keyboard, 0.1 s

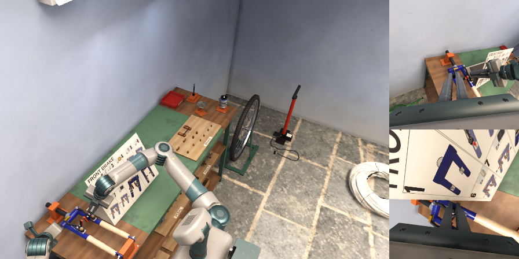R -428 1452 1011, -38 92 11, 88 40 -27, 10. L -528 1308 815, -17 65 74, 67 -48 57, 10. Base. Camera 1568, 4 66 75, 100 -6 0

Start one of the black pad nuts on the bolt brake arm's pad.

R> x10 L> d2 f11 w6 i2 e2 l6 x10
